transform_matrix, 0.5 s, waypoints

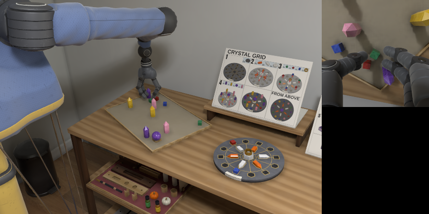R 827 87 63, 0 -1 -100, -32 95 -1, 30, tips 0 -27 177, 15 26 178, -15 25 178. Base. Camera -411 -1238 981, 62 62 -48, 68 -73 -7
matrix: -0.949 -0.315 -0.001 0.827 -0.315 0.949 -0.012 0.087 0.005 -0.011 -1.000 0.063; gripper: 0.030; thumb: 0.000 -0.027 0.177; index: 0.015 0.026 0.178; middle: -0.015 0.025 0.178
base: 0.000 0.000 0.000

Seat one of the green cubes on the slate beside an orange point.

matrix: -0.953 -0.303 0.002 0.829 -0.303 0.953 -0.012 0.086 0.001 -0.012 -1.000 0.037; thumb: 0.000 -0.027 0.176
